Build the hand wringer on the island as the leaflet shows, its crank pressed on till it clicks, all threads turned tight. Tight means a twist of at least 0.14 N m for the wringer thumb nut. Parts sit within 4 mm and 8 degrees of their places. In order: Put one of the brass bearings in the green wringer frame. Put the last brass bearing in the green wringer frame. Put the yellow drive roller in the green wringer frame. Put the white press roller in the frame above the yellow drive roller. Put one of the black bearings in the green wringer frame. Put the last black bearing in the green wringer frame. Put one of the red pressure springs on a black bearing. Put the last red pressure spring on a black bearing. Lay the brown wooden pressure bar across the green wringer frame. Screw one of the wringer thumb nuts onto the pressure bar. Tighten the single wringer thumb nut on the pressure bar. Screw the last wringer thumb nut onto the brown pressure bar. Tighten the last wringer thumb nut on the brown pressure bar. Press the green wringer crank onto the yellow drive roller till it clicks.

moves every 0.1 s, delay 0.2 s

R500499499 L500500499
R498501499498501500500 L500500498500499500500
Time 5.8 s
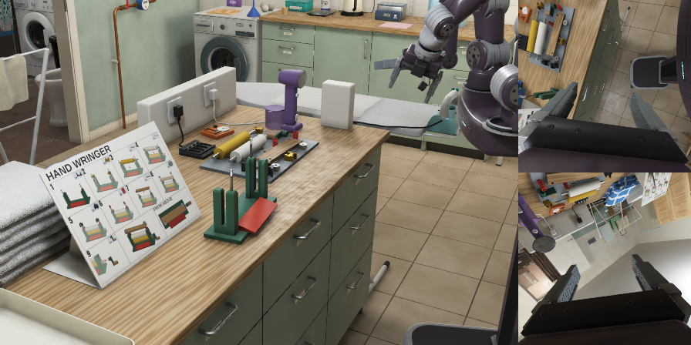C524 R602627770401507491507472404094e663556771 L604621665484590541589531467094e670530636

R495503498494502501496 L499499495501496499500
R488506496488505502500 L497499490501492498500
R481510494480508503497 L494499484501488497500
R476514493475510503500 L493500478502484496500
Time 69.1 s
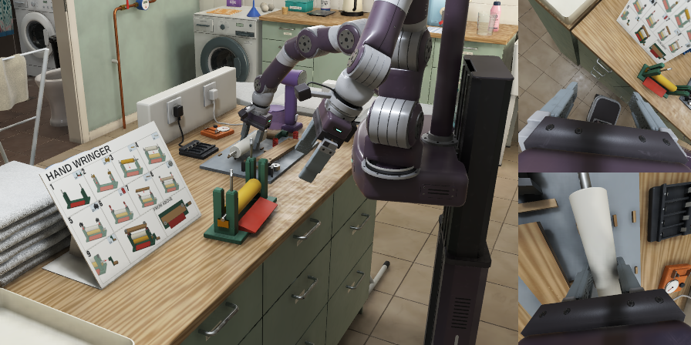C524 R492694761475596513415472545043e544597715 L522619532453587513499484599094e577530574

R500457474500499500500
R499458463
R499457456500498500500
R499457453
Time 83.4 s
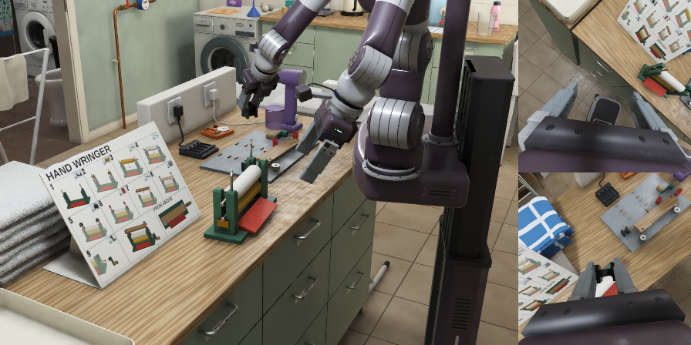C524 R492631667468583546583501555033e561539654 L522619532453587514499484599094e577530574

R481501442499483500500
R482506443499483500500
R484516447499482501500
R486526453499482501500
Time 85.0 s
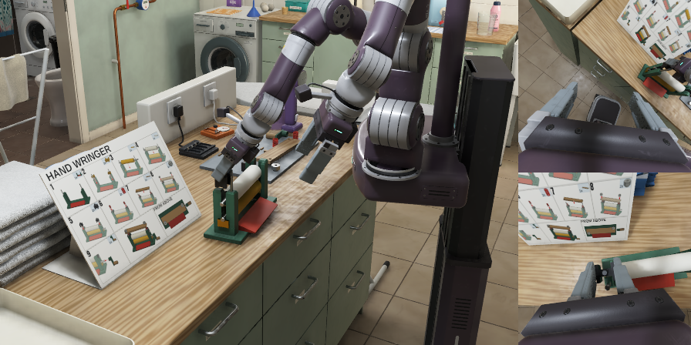C524 R475662615448583519536501593033e543562630 L522619531453587514499484599094e577530574

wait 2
R502502500
R504504500500501500500
R504507500
R503508501
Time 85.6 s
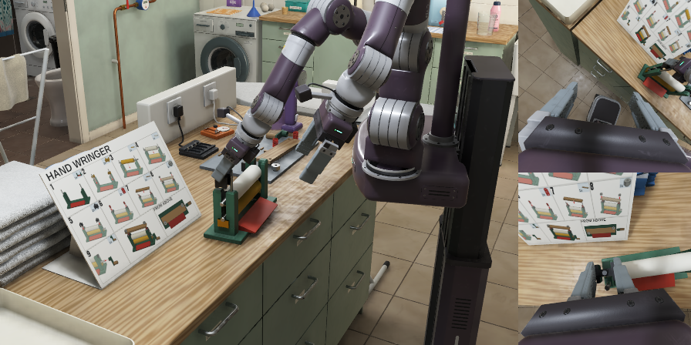C524 R475662615448583519536501593033e543562629 L522619531453587514499484599094e577530574

R501509501
R501509501499500500500
R501511501
R501512501
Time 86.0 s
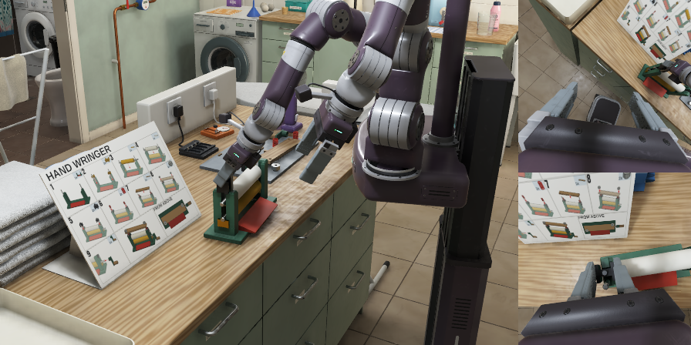C524 R476666615448583520537501593033e542564628 L522619531453587514499484599094e577530574

R501511501
R501508500
R501504501
R501501501
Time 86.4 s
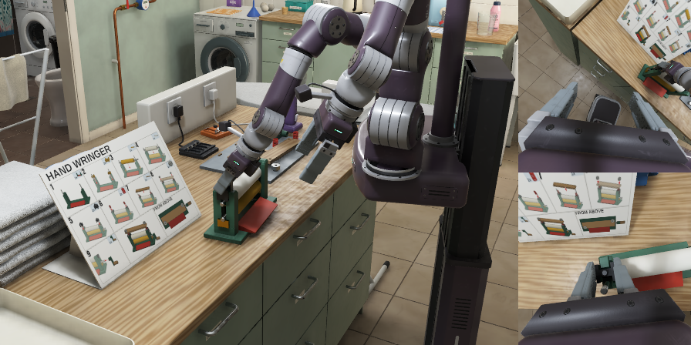C524 R476671615448583519537501593033e541568627 L522619531453587514499484599094e577530574

hold
hold
R501500501500500500515
hold
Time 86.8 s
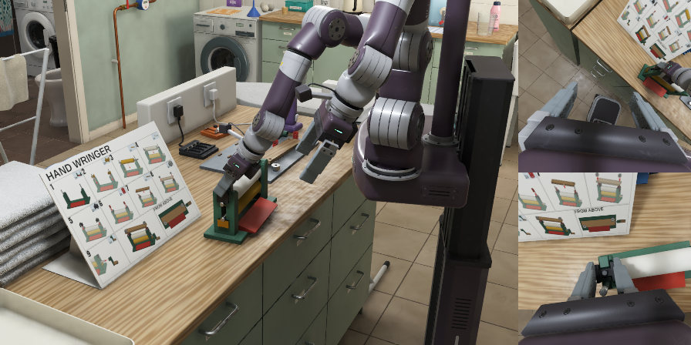C524 R476672615448583519537501593033e540569627 L522619531453587514499484599094e577530574

hold
hold
hold
hold
hold
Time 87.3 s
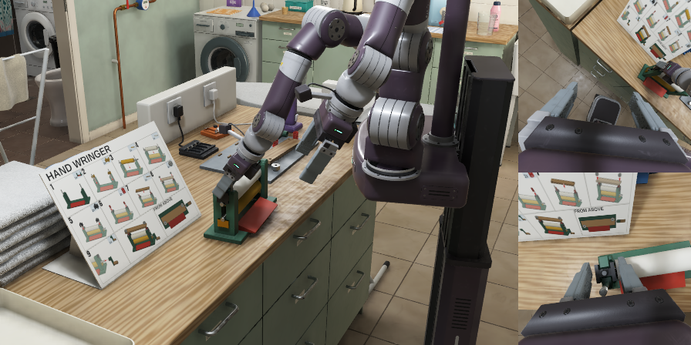C524 R476672615448583519537501593048e540569627 L522619531453587514499484599094e577530574

hold
R503494499
R507488498
R514478496
R519468496
R518461499
R513458505501501501500
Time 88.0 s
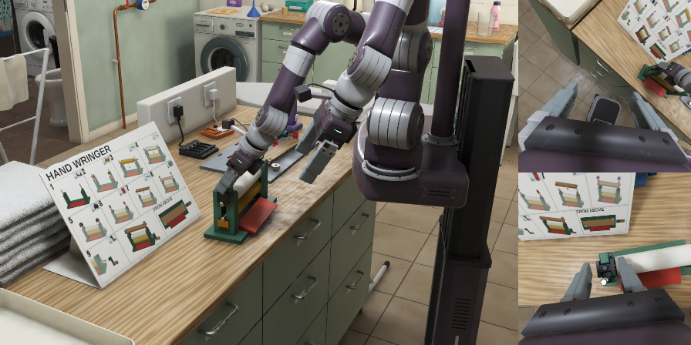C524 R479667614448583519537502593048e544565627 L522619531453587514499484599094e577530574

R503465519502502503500
R493476532502503503500
R485493544503503504500
R481506551503503505503
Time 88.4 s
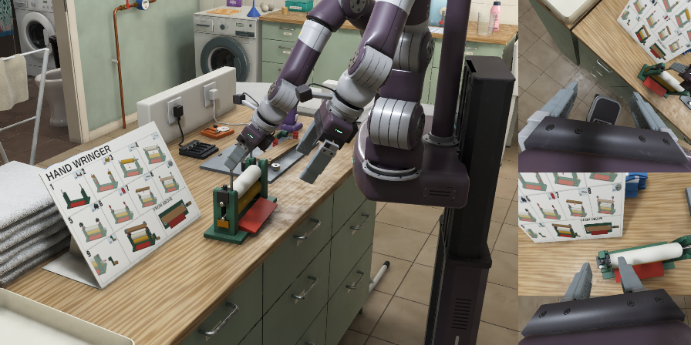C524 R484651616446582520538502593048e552553632 L522619531453587514499484599094e577530574

R481515555503503505500
R480517556503503505500
R480518556503503505500
R481519557503503506500
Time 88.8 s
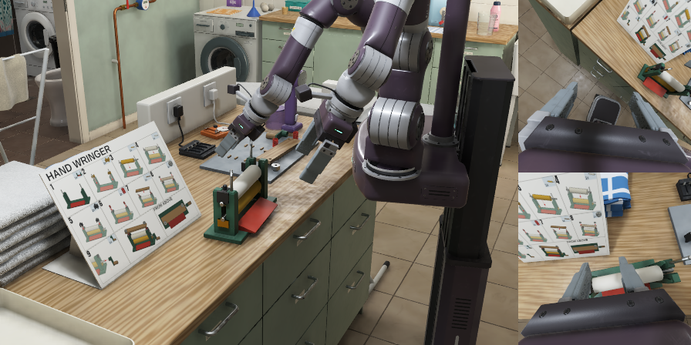C524 R476652637442577526542500591051e549554641 L522619531453587514499484599094e577530574

R481519557503503506500
R481518556503503505500
R481518556503503505500
R480518555503503506500
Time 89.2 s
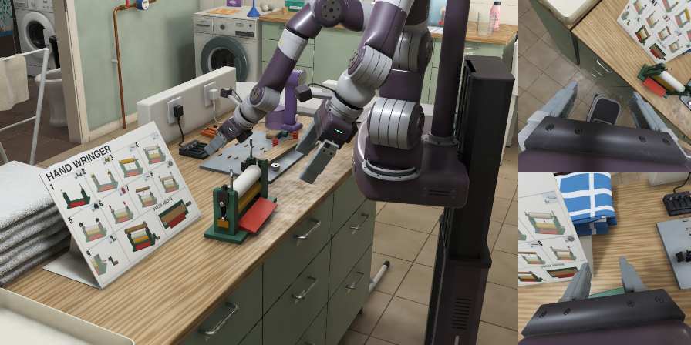C524 R467661661438572532545500589051e542563651 L522619532453587514499484599094e577530574

R480518555503503506500e483527528
R481518555503502506503
R481519556502502506500
R481518555502503506500
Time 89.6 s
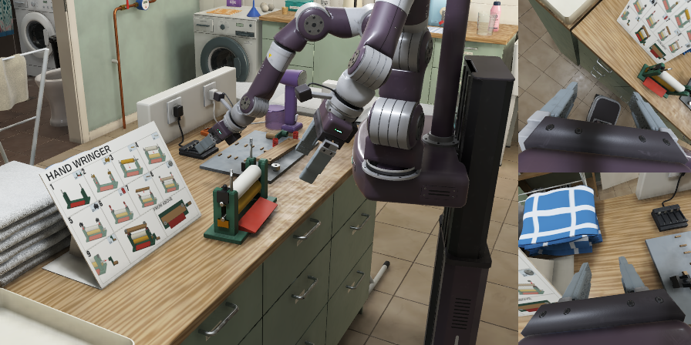C524 R458669685435566538549499587051e535574663 L522619532453587514499484599094e577530574

R483516551503503505500
R485514545503502505500
R489510533502502504500
R494505520
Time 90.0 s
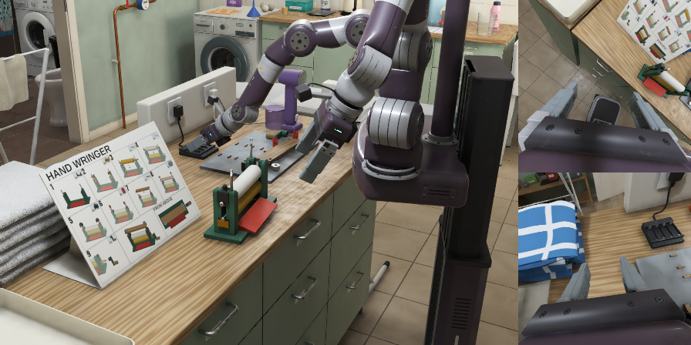C524 R450677709432560542553500585054e530587676 L522619532453587514499484599094e577530574

R498501509
hold
R501500499500500501500
hold
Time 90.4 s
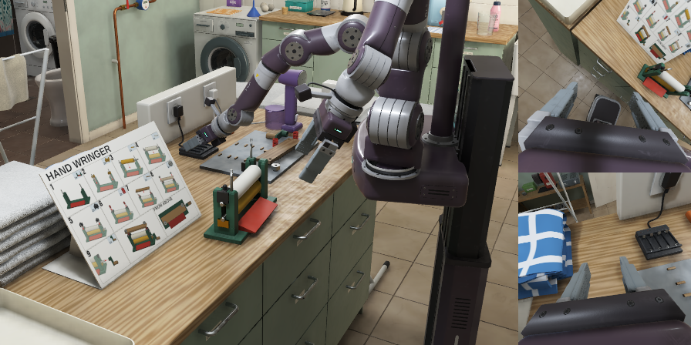C524 R446680719431557545554500584054e529594681 L522619532453587514499484599094e577530574

R501499500
B499500500
B492498500
B479494500
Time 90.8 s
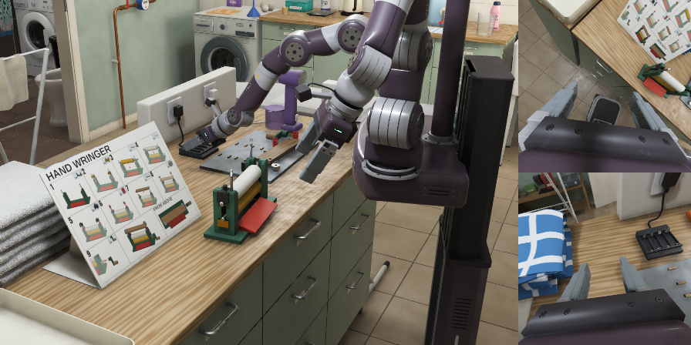C524 R446680719430556545554500584054e529594681 L522619532453587514499484599094e577530574

B465490500
B454486500
B447484499
B444484499
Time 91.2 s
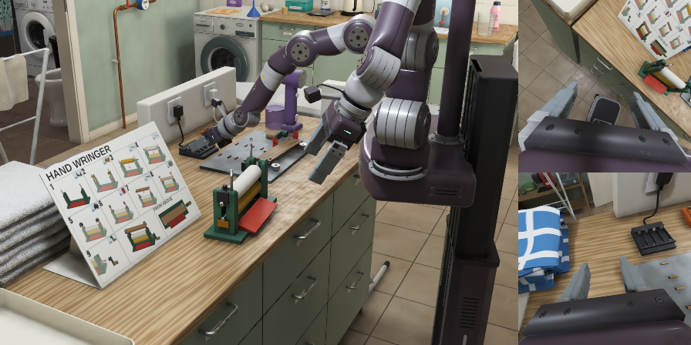C524 R453681719431557545554500584054e538594682 L529620532453587514499484599094e586530575

B448485500
B455487500
B466491500
B481495500
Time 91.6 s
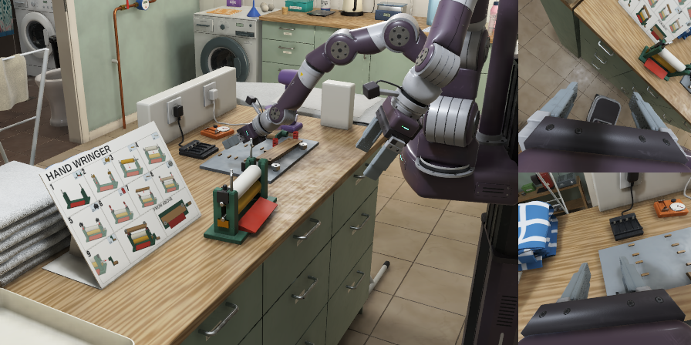C524 R480679722430556545554501584054e561594684 L556619535452587514499484599094e610530577

hold
hold
hold
hold
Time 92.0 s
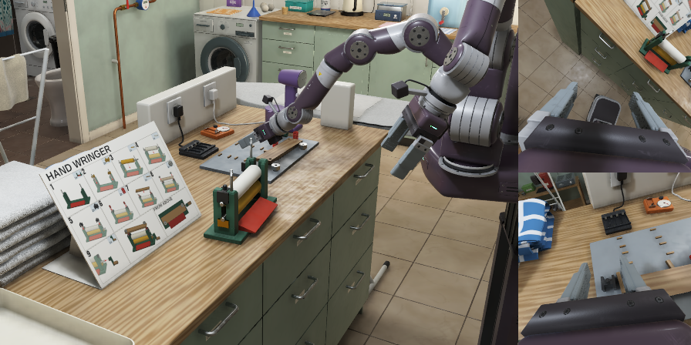C524 R490679723430556545554501584054e571594685 L566619536452587514499484599094e620530577

hold
hold
hold
hold
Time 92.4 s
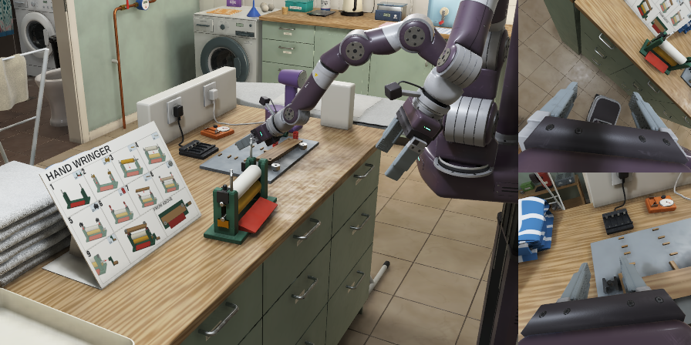C524 R488680723431556545554500584054e571594685 L564619535453587514499484599094e619530577

hold
hold
hold
hold
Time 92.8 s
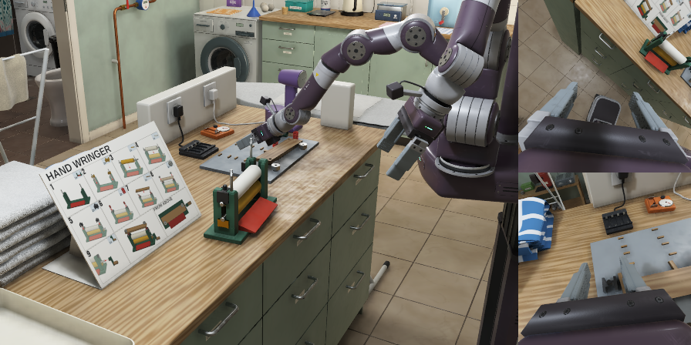C524 R488680723431556545554500584054e571594685 L564619535453587514499484599094e619530577

hold
R502503500
R502508499
R503515499
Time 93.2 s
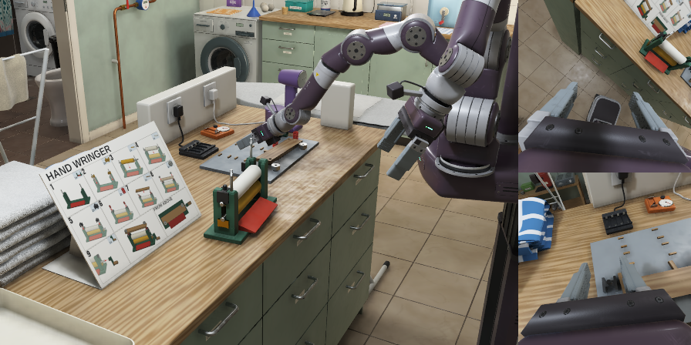C524 R489680723430556545554500584054e571594685 L564619535453587514499484599094e619530577

R503521499
R503525499
R502524499
R501519500
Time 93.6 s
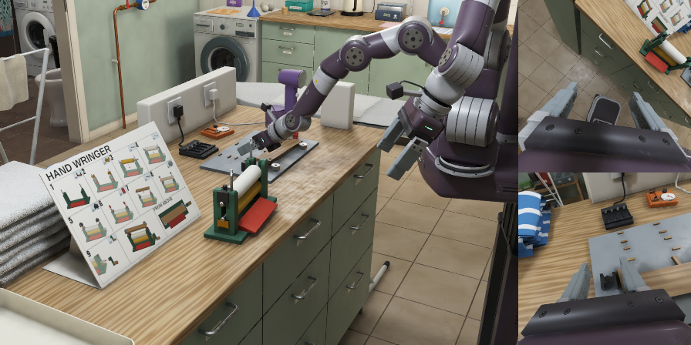C524 R489687723431556545554500584054e570600685 L564619535453587514499484599094e619530577

R501512500
R502505500
hold
R501499500
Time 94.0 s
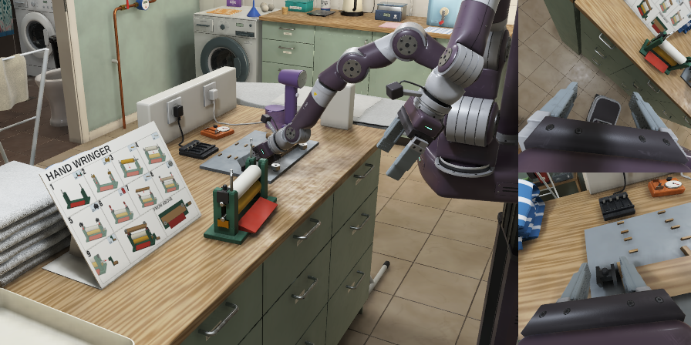C524 R489696723431556545554500584054e569607685 L564619536453587514499484599094e619530577

R501499500499500500460
R501499500499500500460
R501499500500500500460
R501499499500500500490
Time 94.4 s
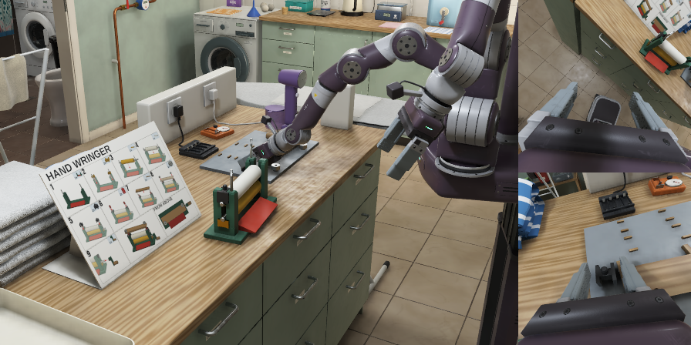C524 R489696723431557544554501584046e569608685 L564619535453587514499484599094e619530577

R501499499500500500490
R501499500500500500490
hold
hold
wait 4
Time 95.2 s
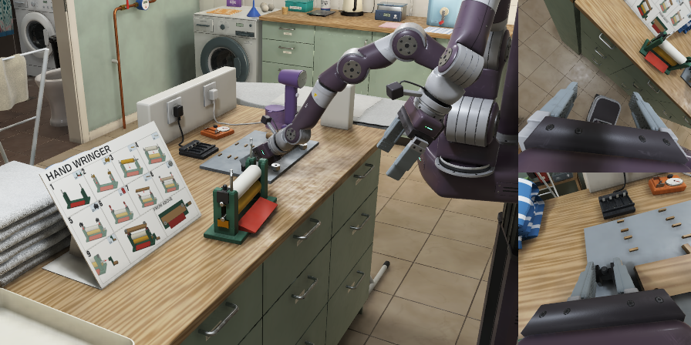C524 R489696722431557544554501584033e569608685 L564619535453587514499484599094e619530577

R501499499
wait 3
R501494500
R501488500
R501478500
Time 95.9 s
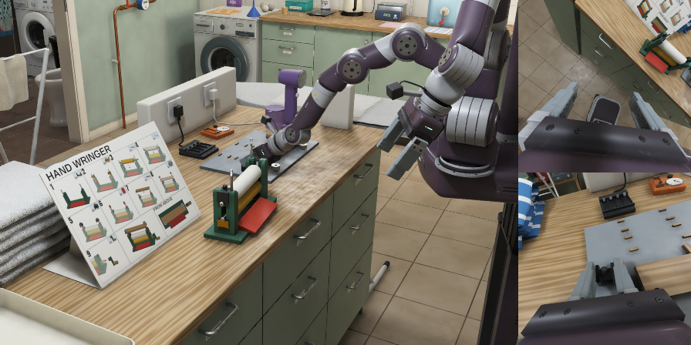C524 R489696722431557544554501584033e569608685 L564619535453587514499484599094e619530577

R501470500
R501467500
R501470500
R501476496500502500500
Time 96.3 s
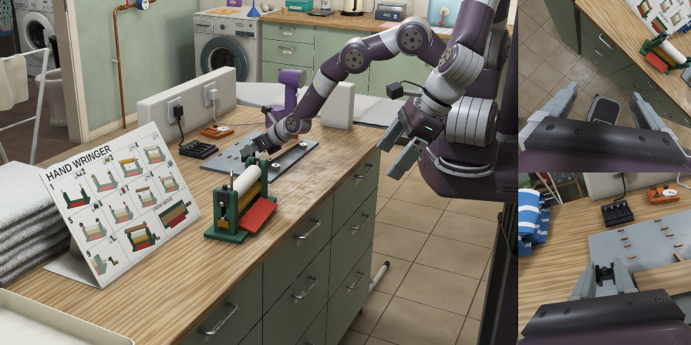C524 R490686722430557544554501584033e570600685 L564619535453587514499484599094e619530577

R502480491500504500500
R504477482501507500500
R506471472501509500500
R508465463500509501500
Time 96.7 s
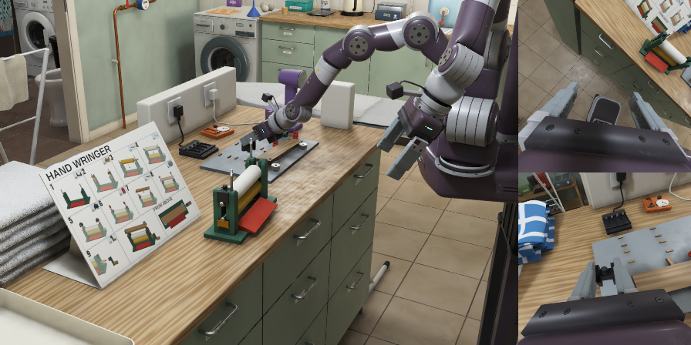C524 R490676719432557547558501582033e572591683 L564619536453587514499484599094e619530577

R509462459500507500500
R509460456500503500500
R507461455501498500500
R506466453500491500500
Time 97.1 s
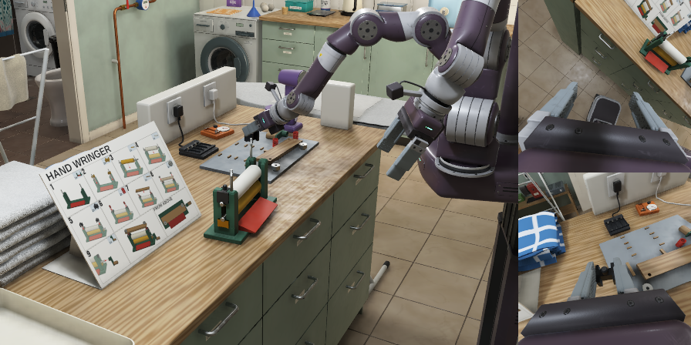C524 R493661703437556554566501575033e573578671 L564619535453587514499484599094e619530577

R506472450500485500500
R507481450500482500500
R506490454500482500500
R505496465499486500500
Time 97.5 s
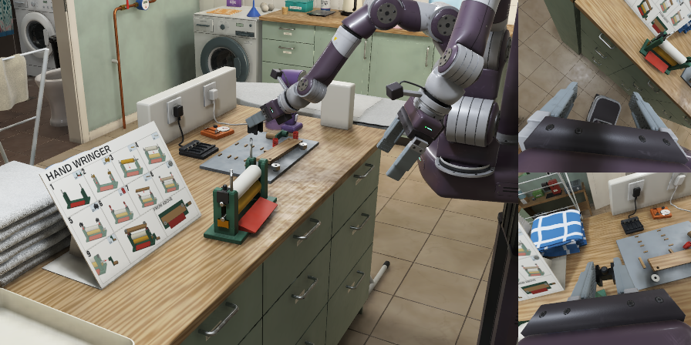C524 R496648682429555544554501584033e581565662 L564619535453587514499484599094e619530577

R503499477499491500500
R501499489500495500500
hold
hold
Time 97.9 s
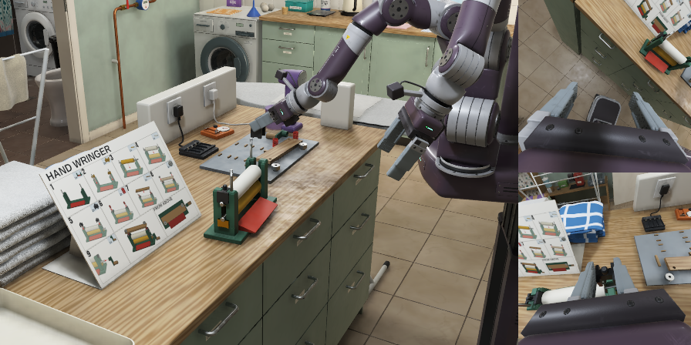C524 R498646669423555531538501592033e587562658 L564619535453587514499484599094e619530577

hold
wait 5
R500503500
R500508500500500499500
R500514500
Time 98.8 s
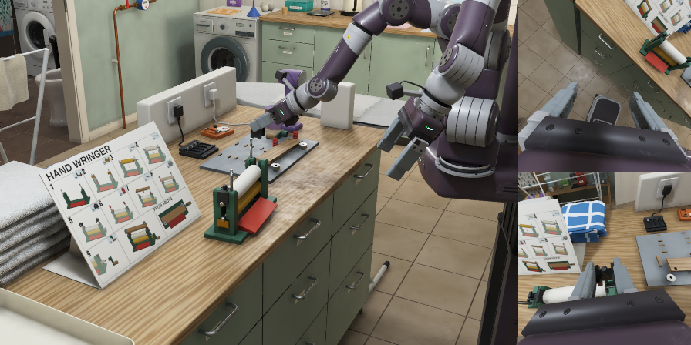C524 R497646668423555530537501593033e587562658 L564619535453587514499484599094e619530577

R500519501
R500523501
R501524500
R502518500
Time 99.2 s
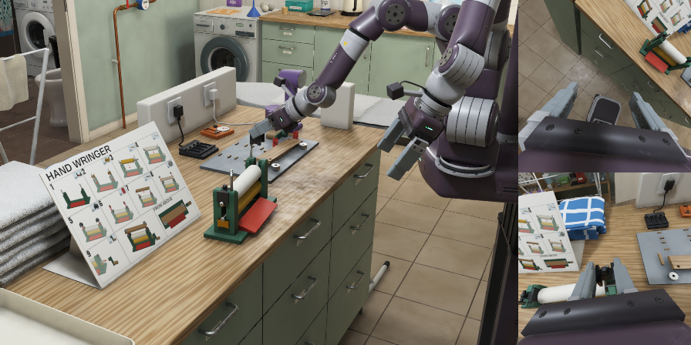C524 R497652668423556531537500593033e584566658 L564619535453587514499484599094e619530577

R501510500
R501505501
hold
hold
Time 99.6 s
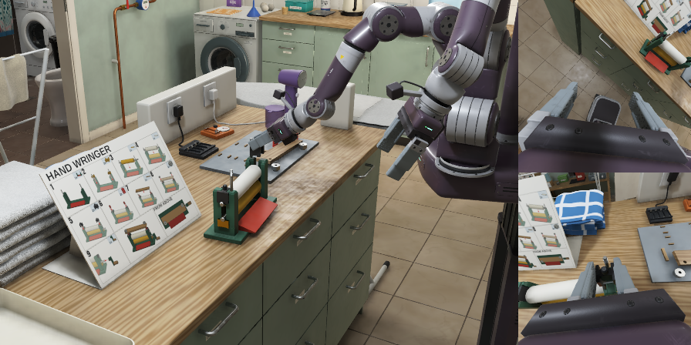C524 R497660668423556531537500593033e581572657 L564619535453587514499484599094e619530577

hold
hold
R502502502499499500500
R502506503
R501508502499500500500
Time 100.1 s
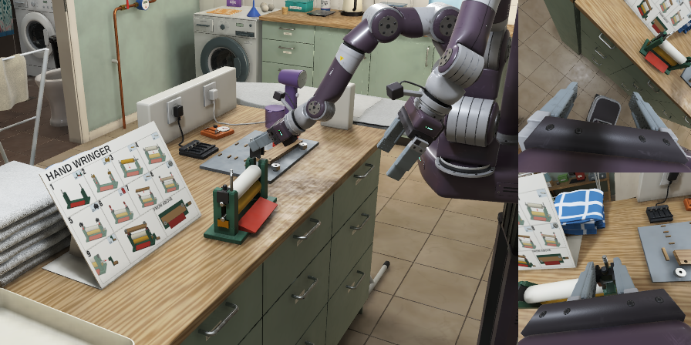C524 R497661668423556530537501593033e581572657 L564619535453587514499484599094e619530577

R501510501
R501513500
R501514500
R501513500
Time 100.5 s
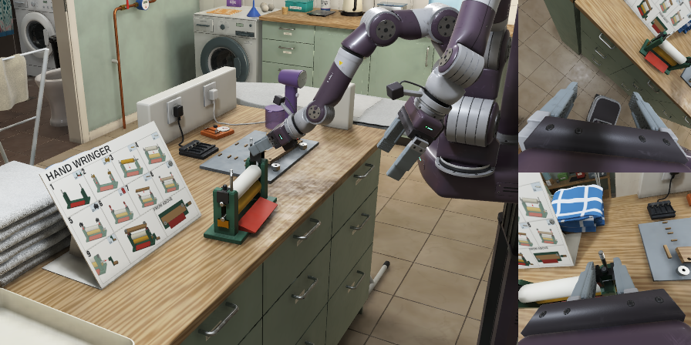C524 R497665669423557530537502593033e580575658 L564619535453587514499484599094e619530577

R501510500
R501506500
hold
hold
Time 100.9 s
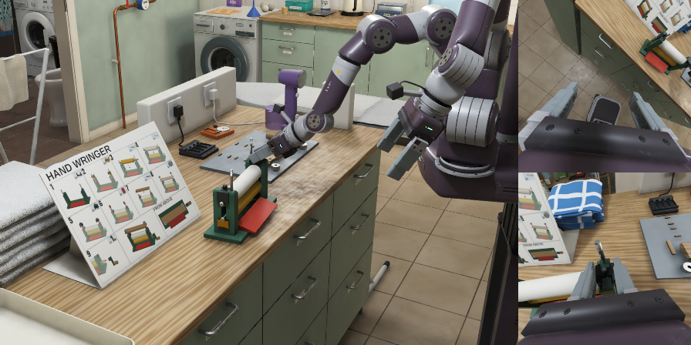C524 R497671669423557530537501593033e578579657 L564619535453587514499484599094e619530577

hold
R501499500499500500515
hold
hold
R502499501
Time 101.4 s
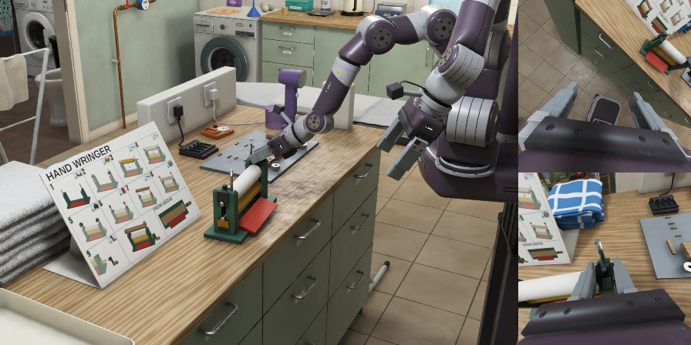C524 R497671669423557529537502593045e578580657 L564619535453587514499484599094e619530577

hold
R501499501
hold
hold
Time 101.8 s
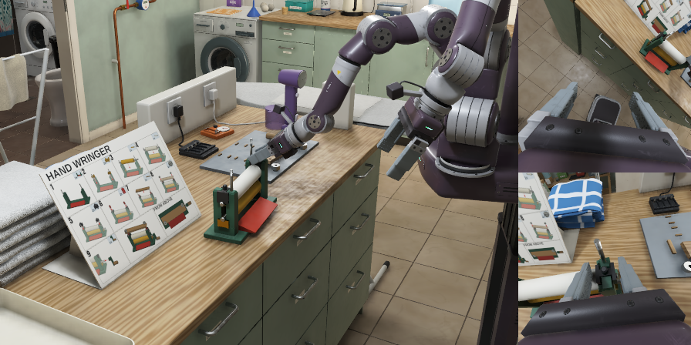C524 R497671669423557529537502593048e578580658 L564619535453587514499484599094e619530577

R505496499
R511492498501500500500
R517487502501501501500
R520484510501502501500
R518487527500504500500
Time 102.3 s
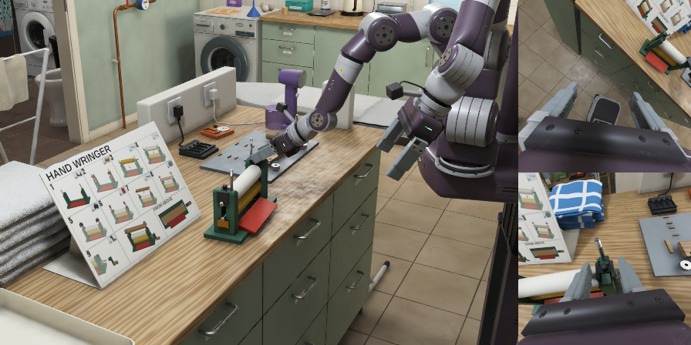C524 R500669668423557530537501593048e579578657 L564619535453587514499484599094e619530577

R513492544500507500497
R508497557500509500500
R505500563500509500500
R505503565501509500500
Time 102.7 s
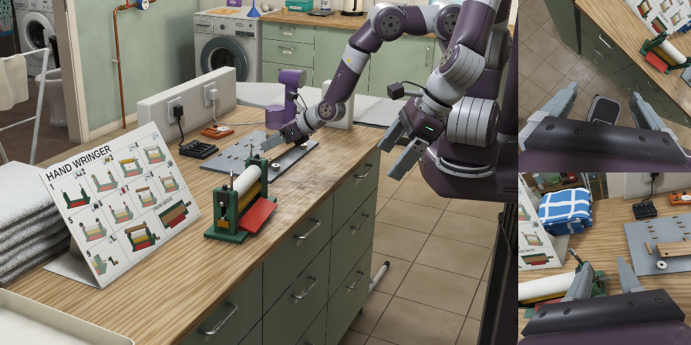C524 R506664682425556535543502590045e584572662 L564619535453587514499484599094e619530577

R506506564501510500500
R506509564500510500500
R506512564500510500500
R506513563501510500500
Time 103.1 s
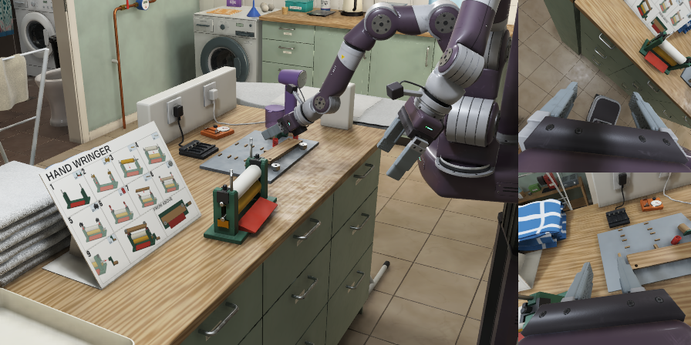C524 R508666710431556545555501583045e584574675 L564619535453587514499484599094e619530577

R506513563501510500497
R506512563501510500500
R506512563501510500500
R506513563500510500500
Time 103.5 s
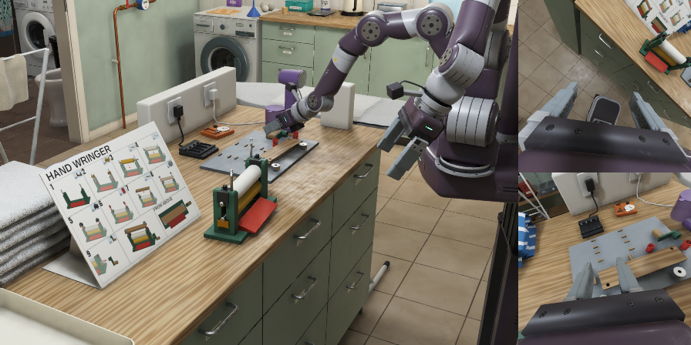C524 R510672737438556554566501575042e582582688 L564619535453587514499484599094e619530577

R506513562500509501500
R506511558501509501500
R506509551501508500500
R505506537501506500500
